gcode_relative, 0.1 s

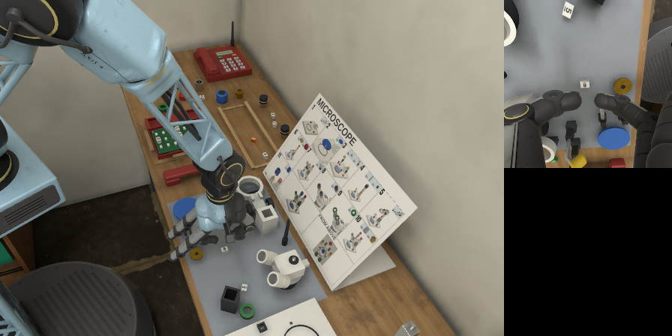R 413 -369 58, 2 0 -100, -84 54 -2, 17, tips 0 -21 158, 30 122 159, 0 19 161, -30 122 159. Base. Camera 21 -802 933, 51 46 -72, 70 -71 5

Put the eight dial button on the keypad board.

G91 G1 X1.1 Y-0.1 Z-3.7 A0.0 B0.3 C2.0 S16.9
